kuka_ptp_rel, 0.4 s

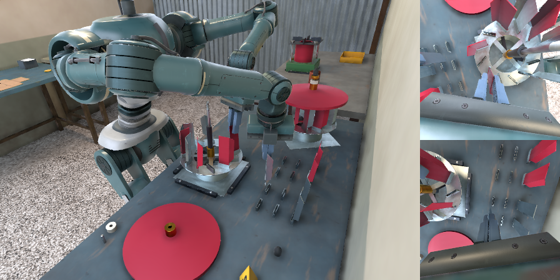R joints 101 19 -114 83 -67 65 -54, 491 -38 157, -7 17 -98, 93 36 0, 0. L joints 103 31 -110 120 -83 61 -32, 349 41 166, -4 -22 -98, -89 45 -6, 13. Torso joints 406. Base. Camera 663 -596 561, -46 72 -52, 86 51 -6

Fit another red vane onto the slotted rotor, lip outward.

R: PTP_REL {A1 3.49, A2 6.16, A3 0.20, A4 11.88, A5 0.09, A6 3.01, A7 -13.68}
L: PTP_REL {A1 3.76, A2 2.93, A3 3.61, A4 0.74, A5 5.87, A6 4.22, A7 -2.68}
